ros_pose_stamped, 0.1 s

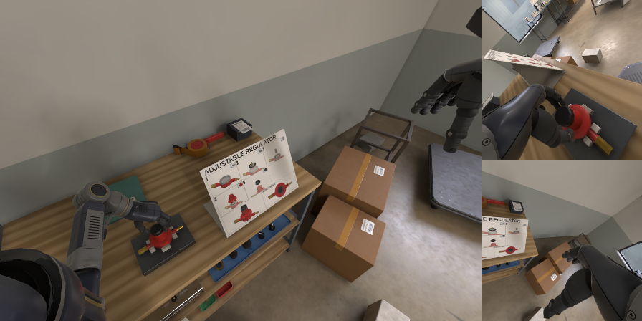R 481 -255 577, 0 0 -100, 100 0 0, 96, tips 15 -12 123, 21 106 124, 4 106 125, -13 107 122, -28 104 102. L 386 384 109, -1 0 -100, -42 91 0, 48, tips 15 -15 124, 24 -79 125, 6 -78 126, -10 -41 65, -22 -40 58. Base. Head 12 44. Camera 114 18 780, 70 15 -70, 21 -98 0
right_pose: {position: {x: 0.4809, y: -0.2554, z: 0.5767}, orientation: {x: -0.707, y: -0.707, z: 0.001, w: 0.001}}
right_gripper: {position: 0.0960}
right_thumb: {thumb_x: 0.0149, thumb_y: -0.0120, thumb_z: 0.1231}
right_index: {index_x: 0.0211, index_y: 0.1056, index_z: 0.1242}
right_middle: {middle_x: 0.0039, middle_y: 0.1063, middle_z: 0.1253}
right_ring: {ring_x: -0.0125, ring_y: 0.1067, ring_z: 0.1216}
right_little: {little_x: -0.0281, little_y: 0.1044, little_z: 0.1022}
left_pose: {position: {x: 0.3857, y: 0.3844, z: 0.1095}, orientation: {x: 0.217, y: -0.976, z: 0.001, w: 0.003}}
left_gripper: {position: 0.0481}
left_thumb: {thumb_x: 0.0152, thumb_y: -0.0154, thumb_z: 0.1243}
left_index: {index_x: 0.0237, index_y: -0.0786, index_z: 0.1255}
left_middle: {middle_x: 0.0062, middle_y: -0.0782, middle_z: 0.1257}
left_ring: {ring_x: -0.0100, ring_y: -0.0413, ring_z: 0.0648}
left_little: {little_x: -0.0220, little_y: -0.0400, little_z: 0.0579}
base: {forward: 0.0000, left: 0.0000, turn_left: 0.000}
head: {pan: 0.211, tilt: 0.769}

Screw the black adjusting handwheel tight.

right_pose: {position: {x: 0.4806, y: -0.2558, z: 0.5767}, orientation: {x: -0.707, y: -0.707, z: 0.000, w: 0.001}}
left_pose: {position: {x: 0.3857, y: 0.3838, z: 0.1099}, orientation: {x: 0.432, y: -0.902, z: -0.001, w: 0.003}}
left_gripper: {position: 0.0482}
left_thumb: {thumb_x: 0.0151, thumb_y: -0.0155, thumb_z: 0.1243}
left_index: {index_x: 0.0237, index_y: -0.0784, index_z: 0.1254}
left_middle: {middle_x: 0.0062, middle_y: -0.0785, middle_z: 0.1257}
left_ring: {ring_x: -0.0100, ring_y: -0.0412, ring_z: 0.0655}
left_little: {little_x: -0.0210, little_y: -0.0401, little_z: 0.0587}
base: {forward: -0.0001, left: 0.0000, turn_left: 0.000}
